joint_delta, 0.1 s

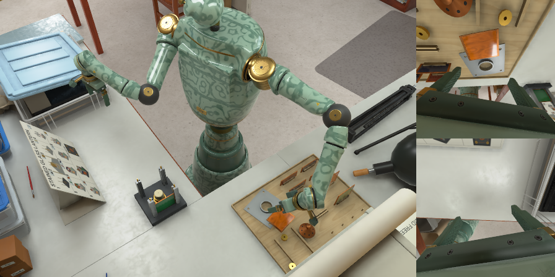R joints 63 -22 59 110 47 155 39, 408 -398 1041, 0 0 -100, 0 -100 0, 110. L joints 65 91 -101 82 -71 73 13, 273 527 896, -3 -48 -88, 89 -41 19, 105. Torso joints 398. Base. Camera 958 755 2142, -48 -42 -77, -64 77 -2

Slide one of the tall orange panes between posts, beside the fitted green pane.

L480464487412563550480500 B500500500
